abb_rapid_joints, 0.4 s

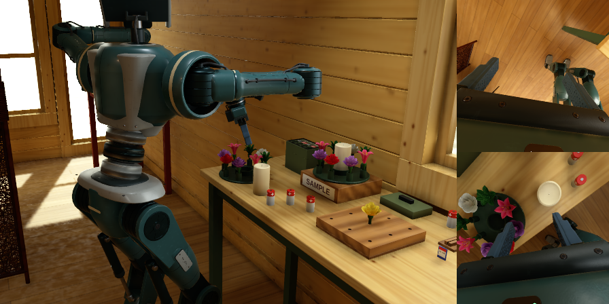R joints 90 34 -96 126 -106 99 -42, 370 -133 186, 22 -22 -95, -72 -69 0, 65. L joints -13 108 17 105 108 -88 20, 381 439 296, 0 0 -100, 0 -100 0, 110. Torso joints 416. Base. Camera -777 -1066 595, 71 63 -30, 67 -75 1
T_ROB_R: MoveAbsJ [89.8,34.0,-95.6,126.3,-105.7,99.1,-41.9], vmax, fine, tool0;
T_ROB_R: g_MoveTo 64.9;
T_ROB_L: MoveAbsJ [-13.2,108.4,16.8,105.0,108.1,-88.1,19.5], vmax, fine, tool0;
T_ROB_L: g_MoveTo 110.0;
Set_torso [416.2];
Set_base [0.0,0.0,0.0];

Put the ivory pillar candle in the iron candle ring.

T_ROB_R: MoveAbsJ [84.8,39.2,-99.8,128.1,-110.9,97.4,-32.6], vmax, fine, tool0;
T_ROB_L: MoveAbsJ [-13.1,108.4,16.9,104.9,108.1,-88.3,19.5], vmax, fine, tool0;
Set_base [0.0,-0.1,0.0];
